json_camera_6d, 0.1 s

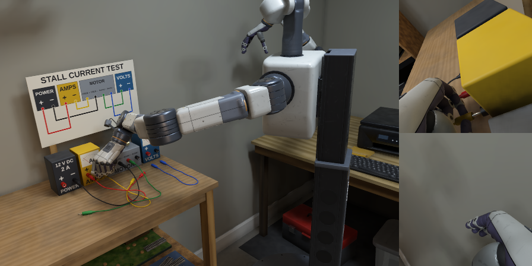R 274 -406 1737, 6 94 35, -90 -10 43, 96, tips 15 -12 123, 21 106 124, 4 106 125, -13 107 122, -28 104 102. L -349 163 1288, -6 93 36, 63 -24 74, 0, tips 18 -37 105, 19 -56 107, 6 -45 63, -10 -43 56, -22 -42 51. Base. Camera 614, -6 -94 -35
{"right": {"position": [0.274, -0.406, 1.737], "rotation": [-0.438, 0.338, -0.833, -0.897, -0.104, 0.430], "gripper": 0.096, "thumb": [0.015, -0.012, 0.123], "index": [0.021, 0.106, 0.124], "middle": [0.004, 0.106, 0.125], "ring": [-0.013, 0.107, 0.122], "little": [-0.028, 0.104, 0.102]}, "left": {"position": [-0.349, 0.163, 1.288], "rotation": [-0.775, -0.268, 0.572, 0.629, -0.241, 0.739], "gripper": 0.000, "thumb": [0.018, -0.037, 0.105], "index": [0.019, -0.056, 0.107], "middle": [0.006, -0.045, 0.063], "ring": [-0.010, -0.043, 0.056], "little": [-0.022, -0.042, 0.051]}, "base": [0.000, 0.000, 0.000]}

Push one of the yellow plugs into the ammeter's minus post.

{"right": {"position": [0.274, -0.406, 1.736], "rotation": [-0.438, 0.338, -0.833, -0.897, -0.104, 0.430], "gripper": 0.096, "thumb": [0.015, -0.012, 0.123], "index": [0.021, 0.106, 0.124], "middle": [0.004, 0.106, 0.125], "ring": [-0.013, 0.107, 0.122], "little": [-0.028, 0.104, 0.102]}, "left": {"position": [-0.355, 0.161, 1.296], "rotation": [-0.786, -0.263, 0.560, 0.615, -0.244, 0.750], "gripper": 0.000, "thumb": [0.020, -0.055, 0.094], "index": [0.023, -0.037, 0.094], "middle": [0.006, -0.045, 0.063], "ring": [-0.010, -0.042, 0.056], "little": [-0.021, -0.042, 0.050]}, "base": [0.000, 0.000, 0.000]}
